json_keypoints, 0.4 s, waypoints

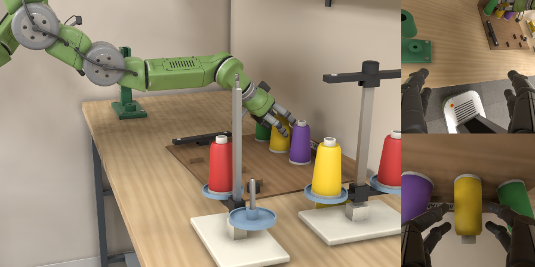R 741 -298 82, 72 1 -69, -2 100 0, 61, tips 19 -38 146, 18 39 147, -18 38 147, -18 -39 147. L 332 187 211, 45 -47 -76, -32 -88 35, 126, tips 18 74 147, 18 -74 147, -18 -74 147, -18 74 147. Base. Camera -117 -1440 516, 45 84 -31, 88 -47 -1
{"right": {"points": [654.5, -299.7, 165.6, 742.0, -338.5, 82.6, 740.1, -257.5, 82.3], "thumb": [18.8, -38.3, 146.5], "index": [18.4, 38.7, 146.8], "middle": [-18.4, 38.4, 146.7], "ring": [-18.4, -38.7, 146.5]}, "left": {"points": [278.0, 244.0, 301.8, 308.7, 123.1, 237.1, 356.1, 251.2, 185.2], "thumb": [18.4, 74.0, 146.6], "index": [18.4, -74.1, 146.5], "middle": [-18.4, -74.1, 146.5], "ring": [-18.4, 74.1, 146.5]}, "base": [0.0, 0.0, 0.000]}

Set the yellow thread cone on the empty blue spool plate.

{"right": {"points": [654.5, -299.4, 164.5, 741.6, -326.2, 81.4, 740.3, -269.3, 81.1], "thumb": [18.9, -24.8, 146.5], "index": [18.4, 25.5, 146.8], "middle": [-18.4, 25.2, 146.7], "ring": [-18.4, -25.4, 146.6]}, "left": {"points": [278.3, 244.1, 301.6, 309.0, 123.2, 236.9, 356.4, 251.3, 185.1]}}
